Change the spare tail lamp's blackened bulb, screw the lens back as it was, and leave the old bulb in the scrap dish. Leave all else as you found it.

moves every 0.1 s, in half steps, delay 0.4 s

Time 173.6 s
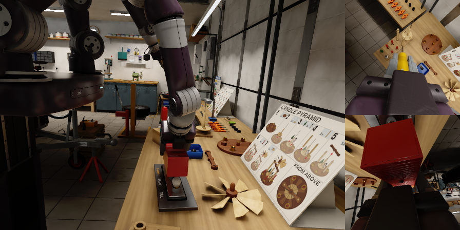C513 R504572408491581558401500486062e483460369 L498508521547579540565500424027e431416464

R498524498
R498518498
R498510498
R498502498
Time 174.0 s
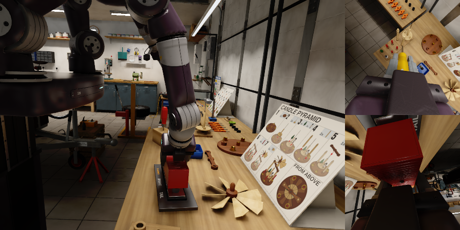C513 R505581408492581558401500486062e486468369 L498508521547579540565500424027e431416464

hold
hold
hold
hold
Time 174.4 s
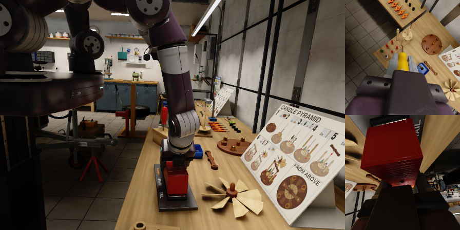C513 R505585408492581558401500486062e486472370 L498508521547579540565500424027e431416464

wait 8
R498502498
R500504498500498500500
R500504498
R498504498
hold
hold
hold
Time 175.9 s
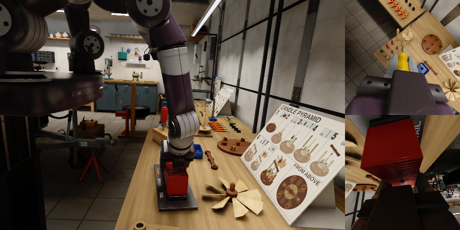C513 R505585408491581558401500485062e487473370 L498508521547579540565500424027e431416465

R498496498
R498494498
R498496500
R498500500
hold
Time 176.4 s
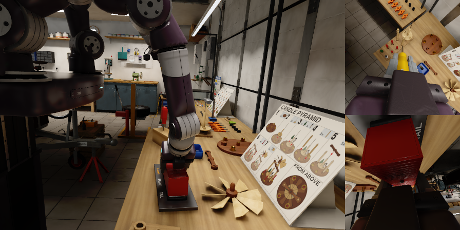C513 R505586408491581558401500485062e487474370 L498508521547579540565500424027e431416464

hold
hold
R498496498
R500494498
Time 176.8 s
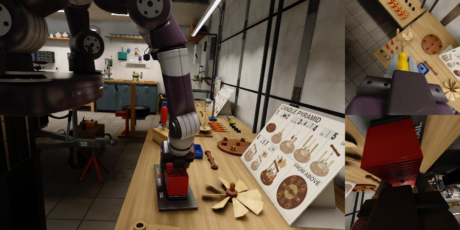C513 R505586408491581558401500485062e487474370 L498508521547579540565500424027e431416465

R500496498
R498500498
hold
hold
hold
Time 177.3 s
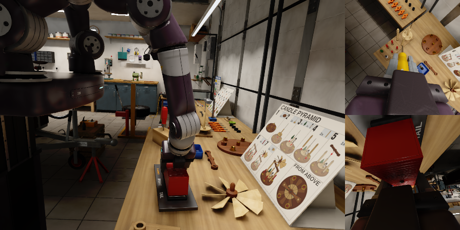C513 R505586408491581558401500485062e487473370 L498508521547579540565500424027e431416465

R498504500
R498508500
R498506498
R498502498
R498502498
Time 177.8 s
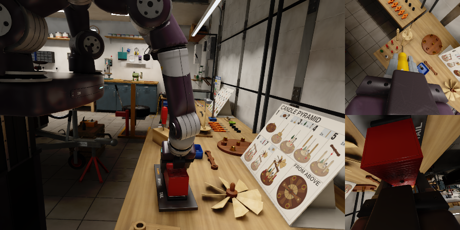C513 R505586408491581558401500485062e487474370 L498508521547579540565500424027e431416465

R498502498
hold
hold
hold
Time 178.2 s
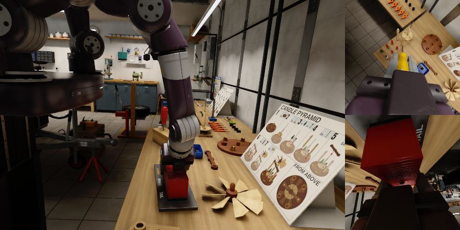C513 R505588408491581558401500485062e487475370 L498508521547579540565500424027e431416465

R498500498500500500522
R498492498
R498464498
R500434496500500498500
R502414486498500492500
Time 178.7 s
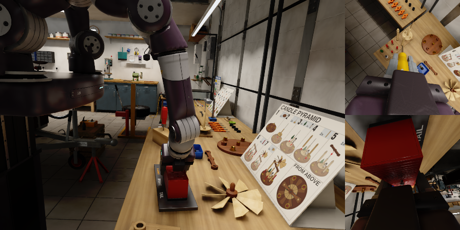C513 R505588408491581558401500485079e487476369 L498508521547579540565500424027e431416465

R505406470496498484500 L496498494
R513414446493494470500 L499506466492496498500
R520430424489492460500 L505516436482492496500
R526438409483492454500 L510522410474490495500
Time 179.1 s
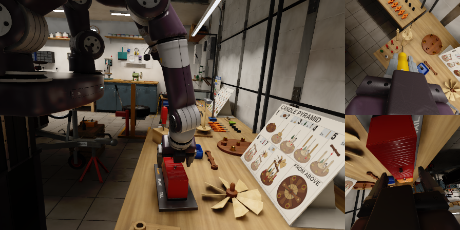C513 R505576407494581558401503486084e484464368 L498508521547579540565500424027e431416465

R528440405477490454500 L512526394468488497500
R526440403473490457500 L512530388466486499500
R524440403469490459500 L514530386466486501500
R524440403463490463500 L514530386468484503500
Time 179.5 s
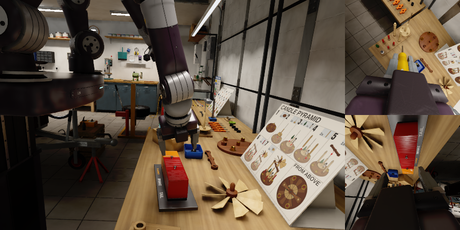C513 R510561392514585551406527480084e473448361 L498512511547582533569490428027e430416462

R524440403461490465500 L512530386468484505500
R524440403457490469500 L512530386468484507500
R524440401455492473500 L510530386470482507500
R524440401453492477500 L510528386472482511500
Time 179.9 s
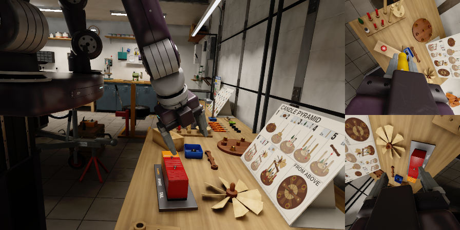C513 R515548372537587534420548465084e458439355 L500518488543588519577476441027e432416459

R522440404452492481500 L508528386474482513500
R518444412454494485500e480488500 L508530388476482515500e571490474
R516450422460494491500e490476496 L508530390480480514500e558486485
R515458436466496495500e498478496 L508532392482480516500e555514461
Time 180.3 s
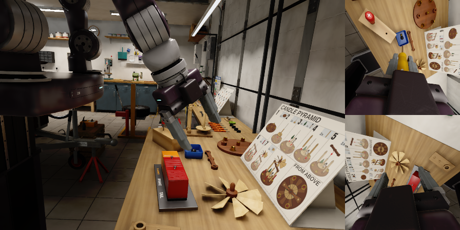C513 R519537354551585514432550447084e448435354 L502524469537593508584471455027e436417457

R509468452474498497500 L506528392486480516500e547522457
R503480472484500496500 L504528394488478518500e547526451
R500492490494500498500 L504528396490478518500e545532447
L506526396492478516500e541534443
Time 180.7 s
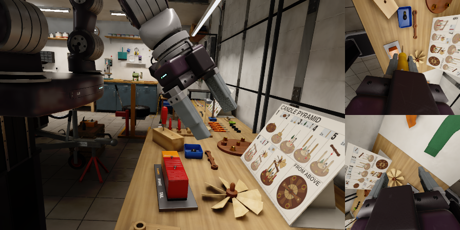C513 R523527337558581492439537430084e442430354 L504530446526597499593475472027e448417452

L506526398496478516500e539536439
L504526402498478516500e537542439
L504526408500478514500e531544441
L502528424502482512500e527542447
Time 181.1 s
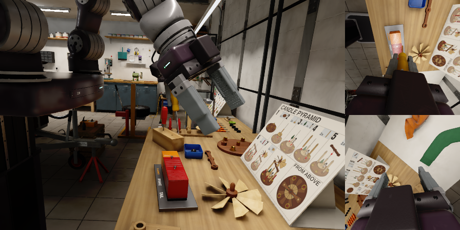C513 R524523332560579484440531426084e442429353 L505537422512599497599488491027e459424438

L499530446502488508500e523538459
L497530474500494504500e517528476
L496526498e512518490
L496514506e508510498
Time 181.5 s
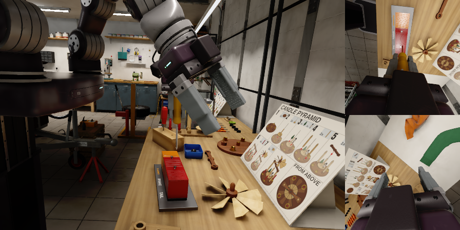C513 R525523332560579484440531426084e442429353 L506543403502600500600498506027e466433426

L498504504e502504500
L498500502e502502500
Le502502500
hold
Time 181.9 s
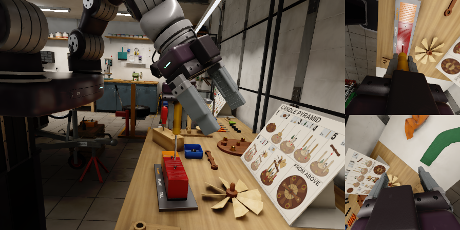C513 R524523332560579484440531426084e442429353 L506549400500600501600500509027e469437423

L498498502
hold
hold
hold
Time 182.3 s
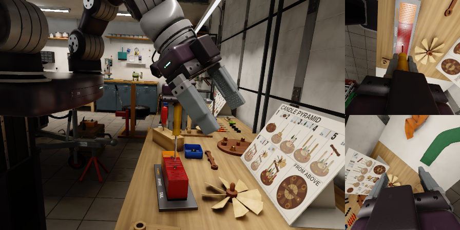C513 R524523332560579484440531426084e442429353 L506549400500600500600500509027e469437423

L498498502
R498498504 L498498504
L498498506
R496498504
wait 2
L498510498500498500500
L498520498500496500500
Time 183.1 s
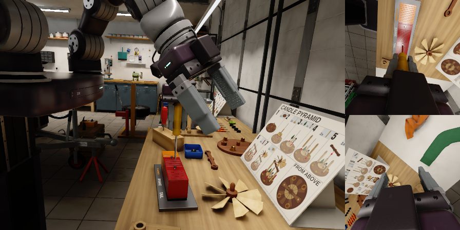C513 R525523332560579484440531426084e442429353 L506549400500600500600500509027e469437423

L498524498
L500518500498502498500
L500510502498516498500
L498510502498536498500
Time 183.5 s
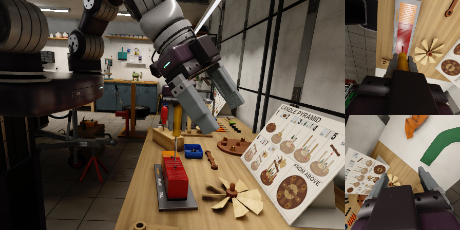C513 R524523332560579484440531426084e442429354 L506550400500600501600500510027e469438423

L498510502500568498500
L500510502500598500500
L500510502500612500500
L498510502500614500500
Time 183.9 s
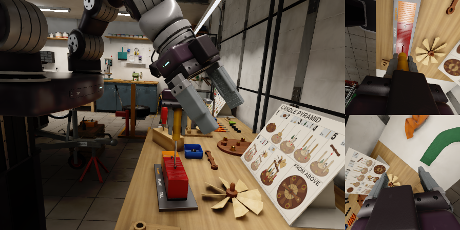C513 R524523332560579484440531426084e442429354 L506553400500600500600500498027e470440422

L496510502500614498500
L496510502500614498500
L496510502502614500500
L498510502502614500500
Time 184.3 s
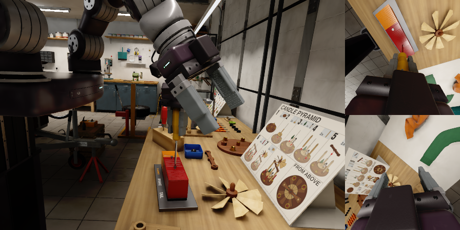C513 R524523332560579484440531426084e442429354 L506553400500600500571500429027e470440422

L496510502502614502500
L496510504502614500500
L496510504502614500500
L496510504502614500500
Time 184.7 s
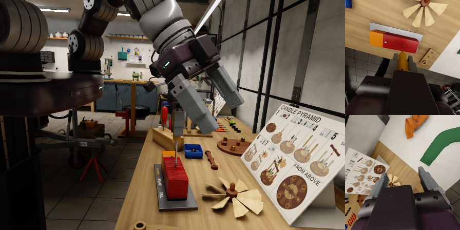C513 R524523332560579484440531426084e442429353 L507553400501600500495500400027e470440422

R500498502 L496510504504616500500
L496510504504616500500
L496510504504614500500
L496510506504614500500
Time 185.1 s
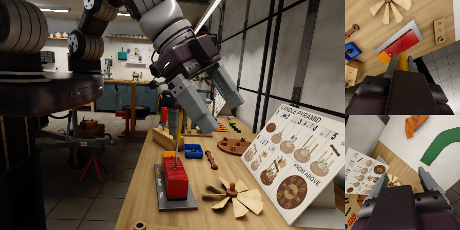C513 R524523332560579484440531426084e442429353 L507553400501600499430500428027e470440422

L496510506502614498500
L498510506502614498500
L498510506504614498500
L498510504504614498500
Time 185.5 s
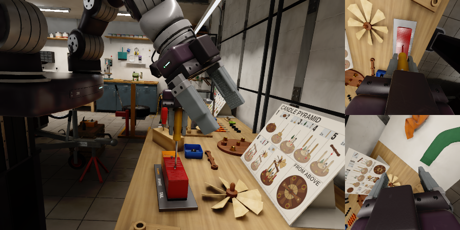C513 R524523332560579484440531426084e442429353 L507553399500600499400500504027e470440422

L498510506504614496500
L498510506504616496500
L500510506502616498500
L500510504502606498500
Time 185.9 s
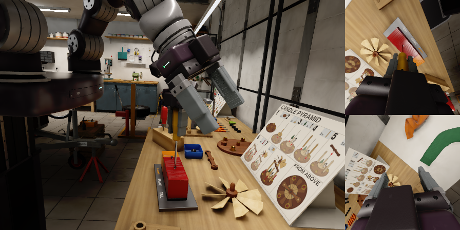C513 R524523332560579484440531426084e442429353 L506553399499600499444501583027e471440422

L500510504502566498500
L500510504502526496500
hold
L500510504
